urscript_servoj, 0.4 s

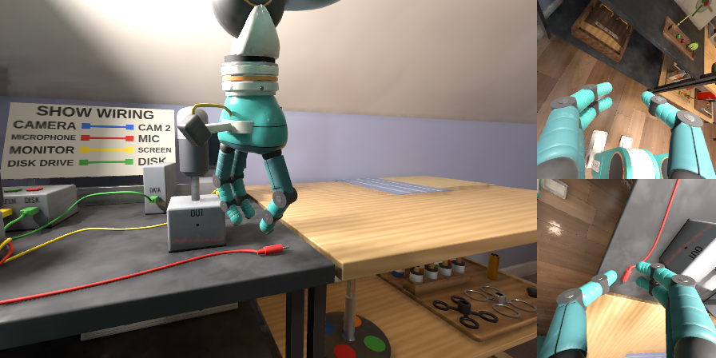R joints 146 60 -112 122 94 -66 59, 468 -121 849, 21 -8 -98, 87 47 15, 26, tips 0 -22 145, 12 21 147, -12 21 146. L joints -24 27 -16 127 -6 -25 147, 237 236 547, 68 -18 -72, 23 -87 44, 40, tips 0 29 145, 12 -28 146, -12 -28 146. Torso joints 352. Base. Camera 177 -32 934, 93 -35 -12, -35 -94 0
servoj([2.5412, 1.0505, -1.9611, 2.1303, 1.6422, -1.1493, 1.0383]) # right
rq_move(203) # right
set_thumb([0.000, -0.022, 0.145]) # right
set_index([0.012, 0.021, 0.147]) # right
set_middle([-0.012, 0.021, 0.146]) # right
servoj([-0.4194, 0.4742, -0.2738, 2.2193, -0.1018, -0.4308, 2.5612]) # left
rq_move(174) # left
set_thumb([0.000, 0.029, 0.145]) # left
set_index([0.012, -0.028, 0.146]) # left
set_middle([-0.012, -0.028, 0.146]) # left
set_torso([0.352])
set_base([0.000, 0.000, 0.0000])

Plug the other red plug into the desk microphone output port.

servoj([2.4546, 1.0927, -1.9576, 1.9158, 1.8225, -1.1890, 1.0312]) # right
set_index([0.012, 0.020, 0.146]) # right
rq_move(175) # left
set_index([0.012, -0.027, 0.146]) # left
set_middle([-0.012, -0.028, 0.147]) # left
